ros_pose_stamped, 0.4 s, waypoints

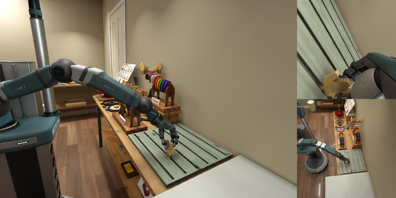R 313 717 859, 35 3 -94, -10 99 -1, 24, tips 15 28 124, 24 66 125, 6 67 125. Base. Camera 833 376 1254, -89 38 -26, 39 92 3
pose: {position: {x: 0.3129, y: 0.7170, z: 0.8588}, orientation: {x: -0.051, y: 0.983, z: 0.006, w: 0.176}}
gripper: {position: 0.0238}
thumb: {thumb_x: 0.0148, thumb_y: 0.0277, thumb_z: 0.1244}
index: {index_x: 0.0237, index_y: 0.0663, index_z: 0.1254}
middle: {middle_x: 0.0064, middle_y: 0.0666, middle_z: 0.1251}
base: {forward: 0.0000, left: 0.0000, turn_left: 0.000}

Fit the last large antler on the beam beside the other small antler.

pose: {position: {x: 0.3128, y: 0.7175, z: 0.8513}, orientation: {x: -0.054, y: 0.982, z: 0.010, w: 0.181}}
gripper: {position: 0.0217}
thumb: {thumb_x: 0.0149, thumb_y: 0.0301, thumb_z: 0.1244}
index: {index_x: 0.0236, index_y: 0.0637, index_z: 0.1254}
middle: {middle_x: 0.0064, middle_y: 0.0641, middle_z: 0.1251}
base: {forward: 0.0000, left: 0.0000, turn_left: -0.001}
